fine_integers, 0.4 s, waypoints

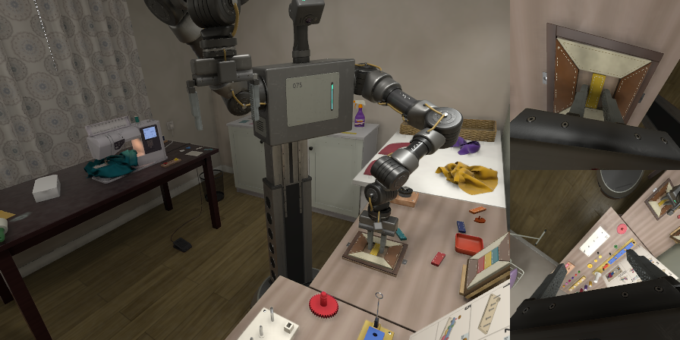R 483 -413 548, 0 0 -100, 0 100 0, 110. L 427 62 24, 1 0 -100, -84 -55 -1, 27. Base. Camera 1072 -565 680, -87 30 -38, 35 93 -8
48252,-41280,54820,9,-31412,2,11000,42697,6175,2390,-27611,14969,-155,2690,0,0,0

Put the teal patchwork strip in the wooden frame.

48246,-41291,54818,12,-31415,0,11000,42007,8433,5241,-28257,13704,-172,2690,-5,0,-5
